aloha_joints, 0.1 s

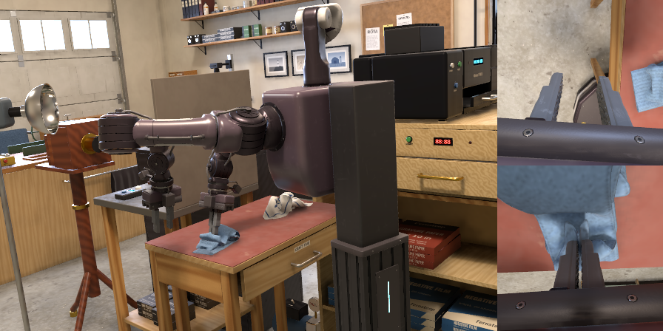R joints 91 -5 -109 77 -56 13 66, 422 164 852, -10 28 -95, -94 -33 0, 3. L joints 115 76 -121 121 -76 -5 -37, 413 336 913, 14 3 -99, 16 -99 0, 36. Torso joints 711. Base. Camera -1012 896 1372, 83 -52 -19, -54 -84 -8
[2.010, 1.320, -2.118, 2.117, -1.330, -0.092, -0.646, 0.33, 1.592, -0.080, -1.897, 1.353, -0.975, 0.220, 1.152, 0.03, 0.711, 0.000, 0.000, 0.000]

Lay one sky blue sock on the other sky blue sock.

[2.009, 1.319, -2.118, 2.117, -1.330, -0.092, -0.643, 0.33, 1.579, -0.091, -1.905, 1.339, -0.958, 0.218, 1.132, 0.31, 0.711, 0.000, 0.000, 0.000]
